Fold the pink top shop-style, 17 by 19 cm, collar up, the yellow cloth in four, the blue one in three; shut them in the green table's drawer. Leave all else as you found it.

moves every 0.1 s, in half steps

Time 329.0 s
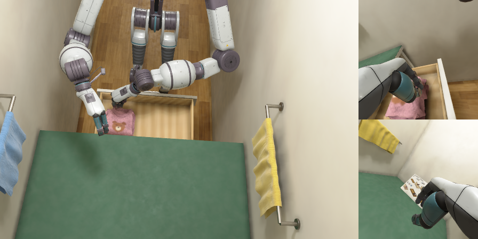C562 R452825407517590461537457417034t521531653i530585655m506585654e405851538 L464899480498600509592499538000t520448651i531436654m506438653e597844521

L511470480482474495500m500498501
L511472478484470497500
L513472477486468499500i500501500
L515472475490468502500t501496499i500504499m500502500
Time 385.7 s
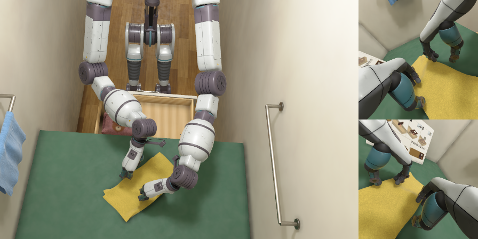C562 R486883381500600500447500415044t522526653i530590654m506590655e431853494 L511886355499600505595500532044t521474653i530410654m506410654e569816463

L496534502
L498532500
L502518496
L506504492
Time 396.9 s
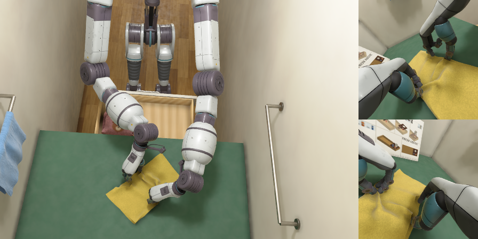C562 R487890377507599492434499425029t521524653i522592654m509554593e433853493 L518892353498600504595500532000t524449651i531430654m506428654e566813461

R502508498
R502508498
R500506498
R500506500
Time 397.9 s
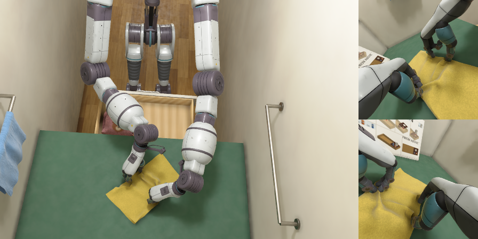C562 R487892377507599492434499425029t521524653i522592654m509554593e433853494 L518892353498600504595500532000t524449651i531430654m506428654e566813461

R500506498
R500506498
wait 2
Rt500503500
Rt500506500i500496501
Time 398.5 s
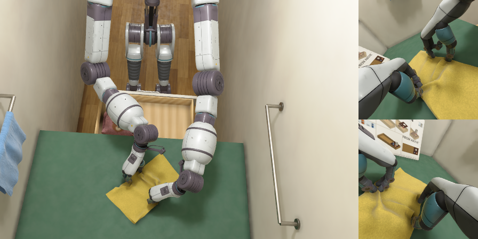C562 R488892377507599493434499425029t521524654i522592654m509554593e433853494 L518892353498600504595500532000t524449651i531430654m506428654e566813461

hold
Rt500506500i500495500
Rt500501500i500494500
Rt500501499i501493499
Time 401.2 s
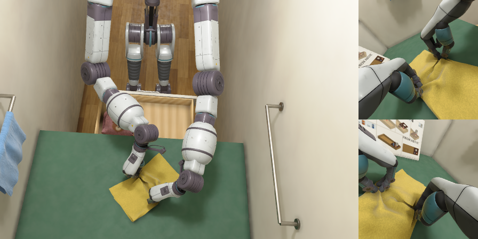C562 R488892377507599492434499425000t519543652i527556652m509556578e433853494 L518892353498600504595500532000t524449651i531430654m506428654e566813461

hold
Rt505524492i504483491
Rt505526491i504481490
hold
hold
R496506500
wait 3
R498502500 L502500498
R498498500 L502496498
R496494500 L502490498
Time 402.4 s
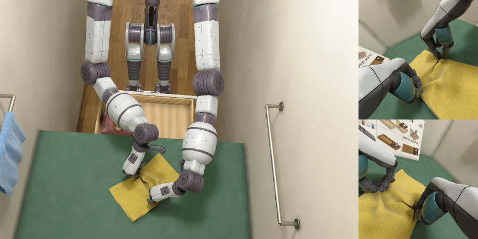C562 R488891377507599492434499425000t519544652i526556652m509556578e433853494 L518892353498600504595500532000t524449651i531430654m506428654e566814461

R498490500 L500486500
R500486500 L500484500e514494501
R502482500 L500484500i499515494m500505498
R500480500 L500480500
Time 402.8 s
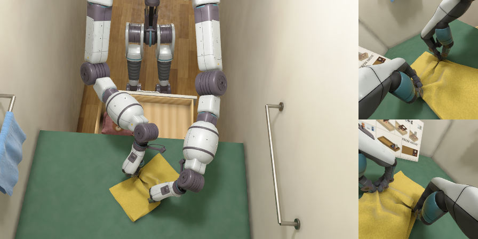C562 R488888377507599492434499425000t519545652i526556652m509556578e433853493 L518888352499600504595500532000t524449651i531430654m506432652e569813461

R500480500 L500480502
R500480500 L500478502t500481492
R500476500i503483492e492494492 L500478500
L500486500
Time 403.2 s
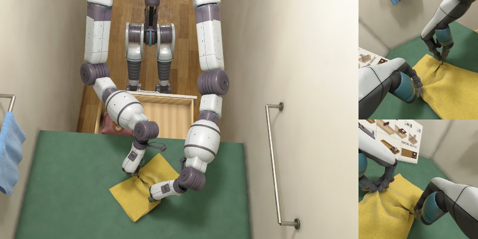C562 R488883377507599492434499425000t519545652i526557653m509556578e432852492 L518883352499600504595500532000t524449651i531430654m506433652e572813461

R498498500500500500500t505521493i503486493m500500499
R500502502t504513496i502492496m500501497
Rt503506498i501500499
Rt502500500i500505502
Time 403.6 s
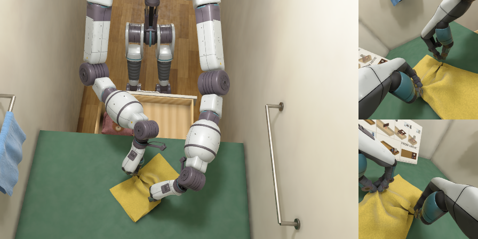C562 R488882377507599492434499425000t519546652i528559653m509557576e432852491 L518882352498600504595500532000t524449651i531430654m506433652e572813461

R500502500i499505502m500499503
R500500500m500498506 L500500500
Rt501499500i500502500m500498506
Rt500489502i499510502m500498513
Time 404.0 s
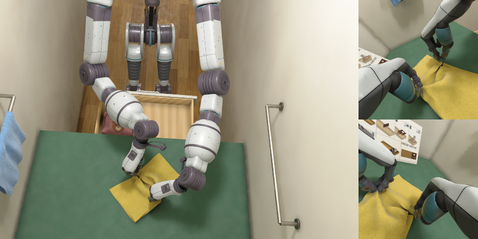C562 R488882377507599492434499425000t520545652i527562655m509555581e432852491 L518882352498600504595500532000t524449651i531430654m506433652e572812461

Rt500474504i499537505m499501536
Rt500455502i502554502m497537564
Rt501452497i504553498m497565559
Ri504532496m499563535
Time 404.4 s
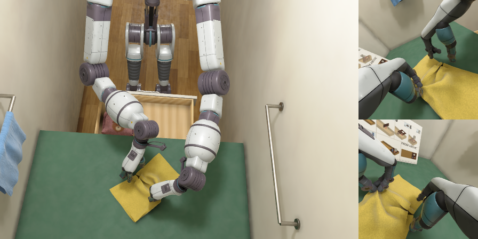C562 R488882377507599492434499425054t520511656i527601659m506569636e432852491 L518882352498600504595500532000t524449651i531430654m506433652e572813461

Rt501483496m500537508
Ri501513496m500519500
Rm500512500
Ri500507498
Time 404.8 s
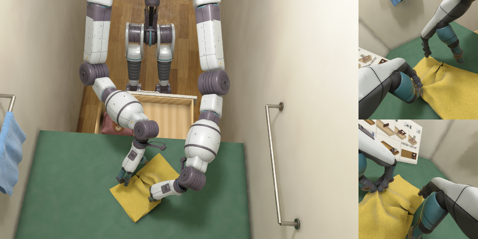C562 R488882377507599492434499425118t521486651i530624655m506625654e432852491 L518882352498600504595500532000t524449651i531430654m506433652e572813461

hold
hold
hold
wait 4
R500498496t500508502i500498501m500499500
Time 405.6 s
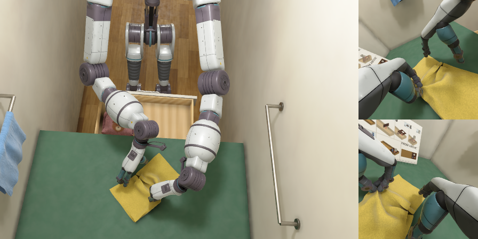C562 R488882377507599492434499425119t521486651i530629654m506630655e432852491 L518882352498600504595500532000t524449651i531430654m506433652e572813461

R502496492502498500500t500512502i500495501m500496500
R502496492504498498500t500514502i500492501m500492500 L500502498502500500500
R500498492506498498500t500512500i500491500m500490499 L500506498
R500500492506498500500t500511500i500490500m500489500 L498508500502500502500
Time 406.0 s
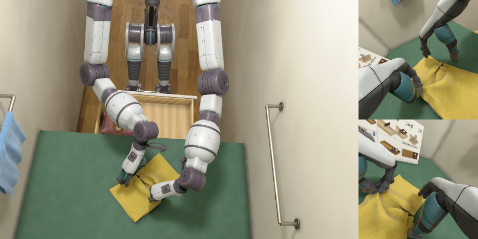C562 R488881375508600495435501424100t521501654i530620655m506622655e433851489 L519882352498600505595500532000t524449651i531430654m506433652e571812461

R502500490504498500500t500510500i500490500m500489500 L498510502504500502500
R502500490504498498500t500510500i500490500m500489500 L498510502
R502500490506498498500t500511500i500489500m500489500 L498510502502500500500
R500500492508498498500t500511500i500490500m500489500 L500512502504500500500
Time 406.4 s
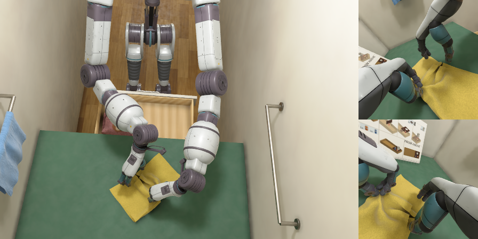C562 R488881373509600499436505423074t521513653i530607655m506608655e434849487 L518885353497600507595500532000t524449651i531430654m506433652e569811460

R500500492508496498500t500510500i500490500m500489500 L500512500
R500500492506496500500t500508500i500490500m500489500 L498510500504500502500
R502500492506498500500t500501500i500495500m500495500 L498510502
R502500494506498498500t500501500i500495500m500495500 L498508500502500500500
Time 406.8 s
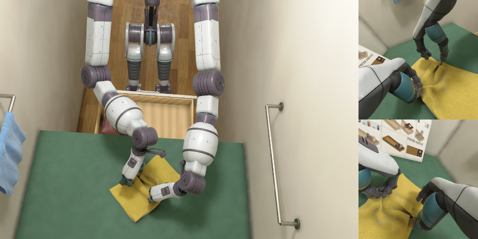C562 R489881372509599505438509422052t521523653i530595655m506595655e436847484 L518887353496599510595501532000t524449651i531430654m506433652e566810459

R500502496506498498500t500499500m500499500 L500510500502500500500i499516494
R500506496t500507499i500493499m500497499 L500508500502500500500
R500508496t500501500i500498500m500497500 L500508500502500500500
R500512496t500504500i500496500m500498500 L498508500502500500500
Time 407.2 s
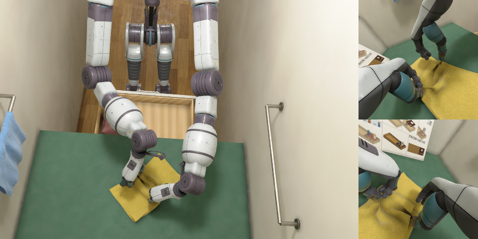C562 R489882371510599507439512422045t522526653i530590654m506592654e437846483 L518889353496599512595500532000t524449651i531431654m506433652e563808457

R500514498t500499500i500501500 L498506502502500500500
R500514498t500499500i500501500 L500504500502500500500
R500514498
R500512500 L500500500
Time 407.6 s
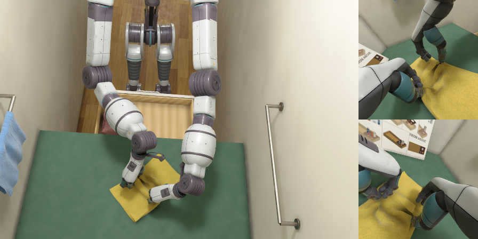C562 R489885371510599507439512422046t521525653i530591655m506592654e437847483 L518890353496599513595500532000t524449651i531431654m506433652e561807456

R500512500
R500512500
R500512500
R500512500
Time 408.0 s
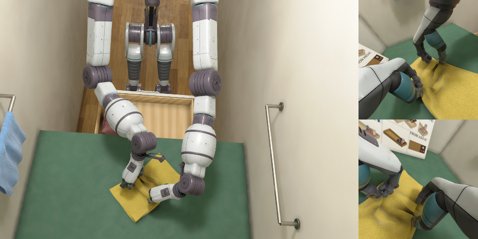C562 R489888371510599507439512422046t521525653i530591655m506592654e437847484 L518890353496599513595500532000t524449651i531431654m506433652e561807457

R500510500
R500510500
R500510500
R496508498
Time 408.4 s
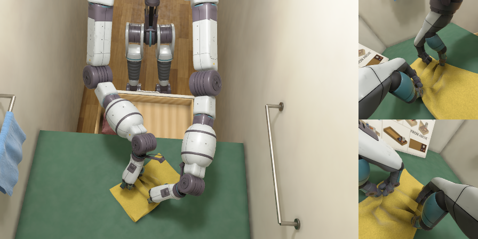C562 R489890371510599507439512422046t521525653i530591655m506592654e437848484 L517890353496599513595500532000t524449651i531431654m506433652e561807457

R492502494
R490500492
R492500492
R492502492
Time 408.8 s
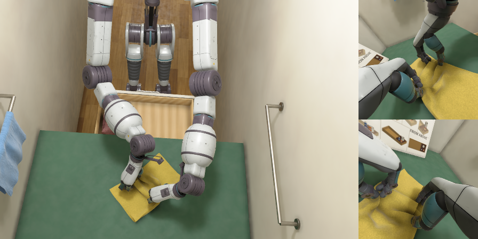C562 R487891369510599507439512422046t521525653i530591655m506592654e437847484 L517890353496599513595500532000t524449651i531431654m506433652e561807457

R492500492
R492498492
R490498494
R490500494
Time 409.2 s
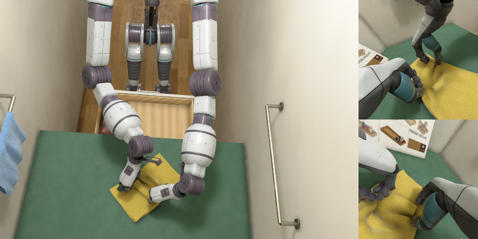C562 R485890368510599507439512422046t521525653i530591655m506592654e436846483 L517890353496599513595500532000t524449651i531431654m506433652e561807457

R492500492
R492500492
R492498492e490492492
R494490496
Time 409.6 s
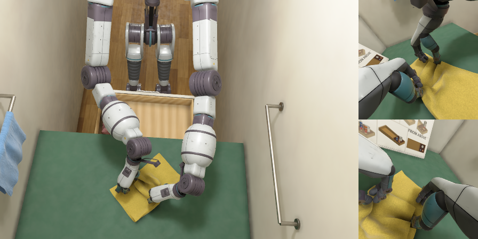C562 R484891366510599507439512422046t521525653i530591655m506592654e435845482 L517890353496599513595500532000t524449651i531431654m506433652e561807457

R496478498
R498474502
R500476504
R506480508
